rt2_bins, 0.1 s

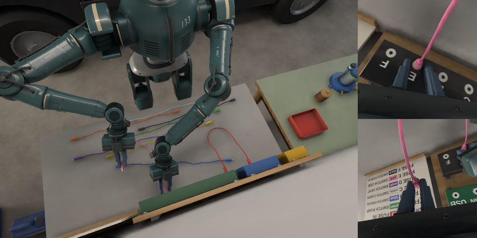R 458 -285 995, 69 -17 -70, 23 97 -1, 11. L 591 -154 879, 72 -17 -67, 1 97 -24, 26. Base. Camera 639 -160 1760, -36 17 -92, 31 95 5

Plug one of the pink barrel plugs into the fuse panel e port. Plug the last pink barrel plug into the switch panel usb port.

0 131 130 131 128 128 132 254 120 133 133 130 129 130 195 128 128 128
